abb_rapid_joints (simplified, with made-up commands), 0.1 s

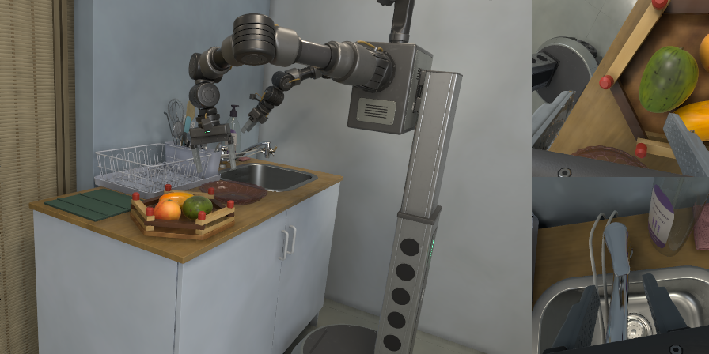R joints 96 24 -118 79 -42 -17 -42, 734 -207 1048, 59 6 -81, 11 -99 0, 45. L joints 106 63 -123 98 -79 15 52, 410 492 1032, -22 -8 -97, 91 33 -23, 94. Torso joints 864. Base. Camera -288 1507 1311, 45 -86 -24, -87 -48 9
T_ROB_R: MoveAbsJ [96.3,23.7,-118.3,78.8,-42.2,-17.2,-41.7], v10, fine, tool0;
T_ROB_R: g_MoveTo 45.2;
T_ROB_L: MoveAbsJ [105.9,63.4,-123.2,98.1,-78.8,15.1,51.8], v10, fine, tool0;
T_ROB_L: g_MoveTo 93.6;
Set_torso [864.2];
Set_base [0.0,0.0,0.0];

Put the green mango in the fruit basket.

T_ROB_L: MoveAbsJ [106.4,63.7,-122.9,99.1,-79.5,15.5,52.5], v60, fine, tool0;
Set_base [-0.1,0.0,0.0];
